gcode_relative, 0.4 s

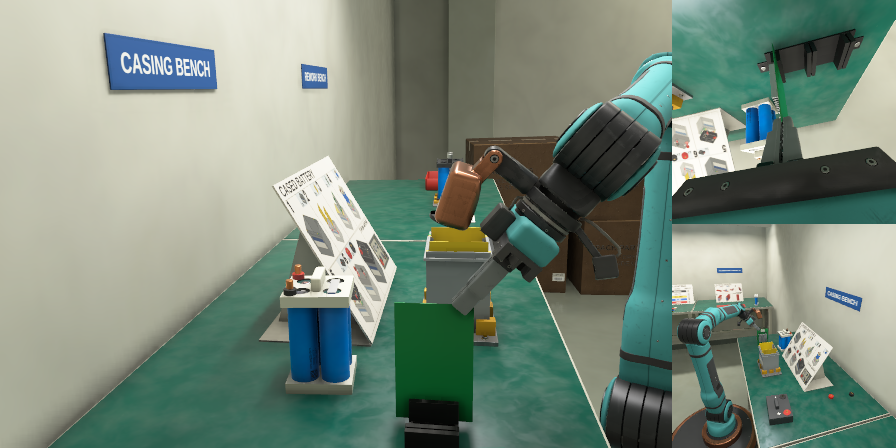R 376 428 160, 64 4 -77, -6 100 0, 1. Camera 350 1092 403, 25 -94 -22, -97 -25 -4

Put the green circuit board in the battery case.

G91 G1 X-0.4 Y-0.2 Z12.6 A0.0 B0.0 C0.0 S0.0
